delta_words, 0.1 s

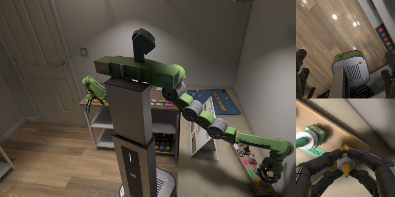R 619 964 623, 0 100 0, 57 0 -82, 7, tips 19 -12 146, 18 11 145, -18 11 145, -18 -11 145. L -519 899 1318, 0 100 0, 73 0 68, 126, tips 18 74 147, 18 -74 147, -18 -74 147, -18 74 147. Base. Camera 1061, -3 54 84, 100 5 0

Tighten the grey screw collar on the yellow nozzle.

R up 1 tipaway 0 open 20t499492501i500512502m500511502r500491501 L right 0 tipaway 0 B500500500
